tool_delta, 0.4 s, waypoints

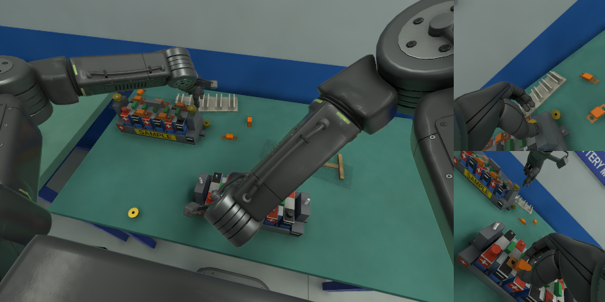R 19 481 197, 0 100 1, 19 -1 98, 13, tips 13 25 104, 20 50 105, 5 51 105, -9 35 47, -18 35 43. L -91 450 513, 0 100 0, -6 0 -100, 28, tips 13 -19 105, 20 -59 105, 5 -60 105, -8 -33 55, -18 -33 50. Base. Head 12 55. Camera 1467, 0 82 57, 100 0 0

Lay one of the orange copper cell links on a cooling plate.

R500501508499502504487t502514496i499492497m500494497r500500500l500500500 L444489501500500471500t500500500i500500500m500500500r500500499l501500500 B500500500 E501500
